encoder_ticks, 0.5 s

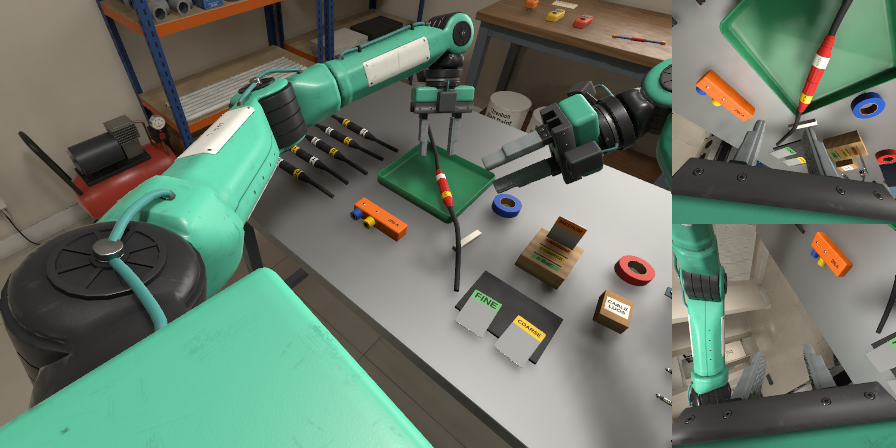R joints 73 -11 -51 55 106 -99 13, 547 226 1117, -63 54 -56, 49 -28 -83, 46. L joints 74 45 -61 60 94 -109 67, 673 408 1000, -26 -33 -91, 78 -63 1, 46. Torso joints 660. Camera 109 64 1450, 44 52 -73, 76 -65 0
2875,1920,1464,2673,3259,922,2191,46,2886,2560,1352,2726,3118,809,2806,46,660

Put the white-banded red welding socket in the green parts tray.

done
